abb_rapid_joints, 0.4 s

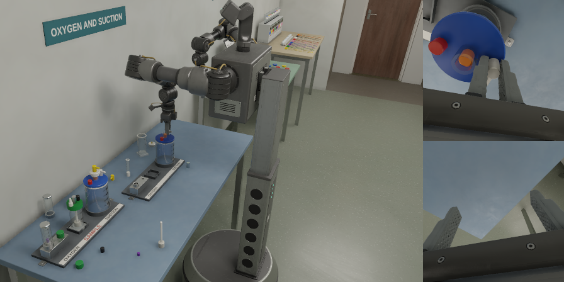R joints 110 53 -119 133 -73 0 -64, 387 -339 283, 0 0 -100, 78 -63 0, 98. L joints 92 -1 -116 107 -65 -6 27, 406 22 182, 1 0 -100, 20 -98 0, 15. Torso joints 882. Base. Camera -401 1607 1052, 30 -84 -46, -93 -36 6
T_ROB_R: MoveAbsJ [109.7,53.3,-118.9,132.9,-72.8,0.1,-64.4], vmax, fine, tool0;
T_ROB_R: g_MoveTo 97.6;
T_ROB_L: MoveAbsJ [92.1,-0.6,-115.7,106.6,-64.7,-5.6,27.0], vmax, fine, tool0;
T_ROB_L: g_MoveTo 15.4;
Set_torso [882.4];
Set_base [0.0,0.0,0.0];

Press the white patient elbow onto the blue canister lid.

T_ROB_R: MoveAbsJ [109.8,53.3,-118.8,133.1,-72.9,0.2,-64.3], vmax, fine, tool0;
T_ROB_L: MoveAbsJ [92.2,-0.4,-115.4,107.1,-64.9,-5.2,27.2], vmax, fine, tool0;
T_ROB_L: g_MoveTo 30.4;
